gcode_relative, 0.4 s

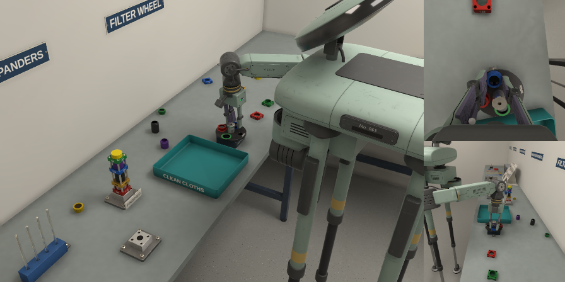R 554 -181 65, -2 -16 -99, -99 11 0, 30. Base. Camera -209 978 899, 50 -66 -55, -80 -60 0

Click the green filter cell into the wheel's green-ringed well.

G91 G1 X0.0 Y0.0 Z0.0 A0.0 B0.0 C0.0 S44.1
